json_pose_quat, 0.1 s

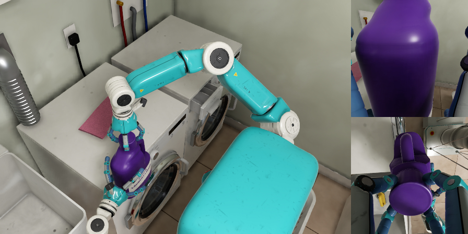R 433 29 1165, -1 0 -100, -66 75 1, 51, tips 0 -31 123, 33 0 123, 0 34 123, -31 0 123. L 415 67 1026, 26 -96 3, -69 -16 71, 126, tips 0 89 113, 89 0 112, 0 -90 112, -90 0 112. Camera -22 452 1983, 35 -55 -76, -82 -57 4
{"right": {"position": [0.433, 0.029, 1.165], "rotation": [0.005, 0.353, -0.936, -0.003], "gripper": 0.051, "thumb": [0.000, -0.031, 0.123], "index": [0.033, 0.000, 0.123], "middle": [0.000, 0.034, 0.123], "ring": [-0.031, 0.000, 0.123]}, "left": {"position": [0.415, 0.067, 1.026], "rotation": [0.621, 0.672, -0.179, 0.360], "gripper": 0.126, "thumb": [0.000, 0.089, 0.113], "index": [0.089, 0.000, 0.112], "middle": [0.000, -0.090, 0.112], "ring": [-0.090, 0.000, 0.112]}}

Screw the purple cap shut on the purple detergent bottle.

{"right": {"position": [0.433, 0.029, 1.171], "rotation": [0.005, 0.353, -0.936, -0.004], "gripper": 0.036, "thumb": [0.000, -0.004, 0.110], "index": [-0.005, 0.003, 0.103], "middle": [0.002, -0.005, 0.102], "ring": [0.005, 0.000, 0.103]}, "left": {"position": [0.415, 0.068, 1.025], "rotation": [0.621, 0.673, -0.178, 0.360], "index": [0.089, 0.000, 0.113], "middle": [0.000, -0.089, 0.112], "ring": [-0.089, 0.000, 0.112]}}
